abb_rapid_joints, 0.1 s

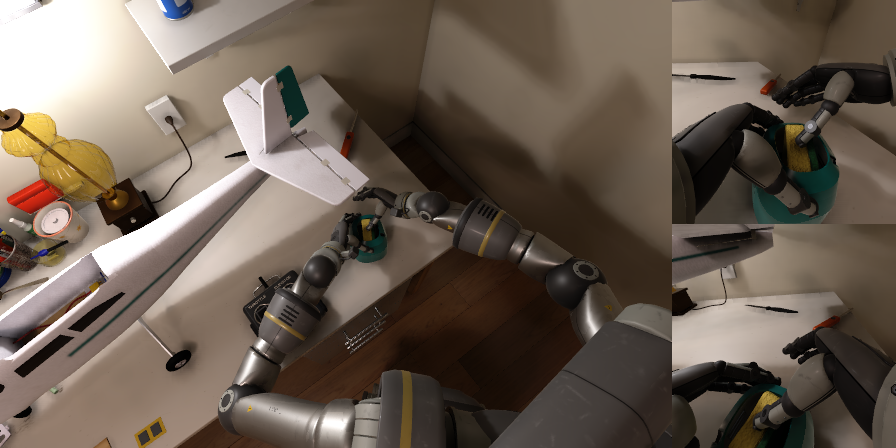R joints 94 -8 -93 55 -91 25 -138, 646 305 101, -34 62 -71, 88 48 0, 80, tips 13 -7 104, 17 84 106, 3 86 105, -11 86 102, -24 85 87. L joints 10 54 -1 116 -137 34 -107, 598 296 77, 37 -66 -66, -87 -49 0, 81, tips 13 15 101, 18 -90 104, 4 -92 105, -10 -86 103, -23 -81 89. Torso joints 175. Camera 235 238 974, 38 14 -91, 18 -98 -7
T_ROB_R: MoveAbsJ [94.2,-8.1,-93.0,54.9,-91.2,24.7,-137.7], vmax, fine, tool0;
T_ROB_R: g_MoveTo 79.9;
T_ROB_R: Set_thumb [12.7,-7.4,103.8];
T_ROB_R: Set_index [17.3,84.0,105.9];
T_ROB_R: Set_middle [3.4,86.1,105.1];
T_ROB_R: Set_ring [-10.9,85.5,102.5];
T_ROB_R: Set_little [-23.8,85.3,87.3];
T_ROB_L: MoveAbsJ [10.2,54.2,-1.4,116.4,-137.3,34.4,-107.0], vmax, fine, tool0;
T_ROB_L: g_MoveTo 80.6;
T_ROB_L: Set_thumb [12.9,14.9,101.2];
T_ROB_L: Set_index [18.0,-90.0,103.8];
T_ROB_L: Set_middle [3.7,-91.6,105.0];
T_ROB_L: Set_ring [-10.3,-86.4,103.1];
T_ROB_L: Set_little [-23.3,-81.2,89.3];
Set_torso [174.6];

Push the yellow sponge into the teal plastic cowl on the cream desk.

T_ROB_R: MoveAbsJ [93.7,-8.6,-93.4,53.9,-91.5,24.3,-138.6], vmax, fine, tool0;
T_ROB_R: g_MoveTo 78.7;
T_ROB_R: Set_thumb [9.5,-5.8,103.9];
T_ROB_R: Set_index [17.4,86.5,104.9];
T_ROB_R: Set_middle [3.7,86.6,104.8];
T_ROB_R: Set_ring [-10.8,86.3,102.1];
T_ROB_R: Set_little [-23.8,85.0,87.3];
T_ROB_L: MoveAbsJ [10.2,54.2,-1.4,116.4,-137.4,34.3,-107.0], vmax, fine, tool0;
T_ROB_L: g_MoveTo 78.1;
T_ROB_L: Set_thumb [9.2,5.6,103.0];
T_ROB_L: Set_index [16.7,-83.9,105.8];
T_ROB_L: Set_middle [2.6,-81.7,105.7];
T_ROB_L: Set_ring [-9.0,-83.5,103.5];
T_ROB_L: Set_little [-23.6,-82.5,89.2];
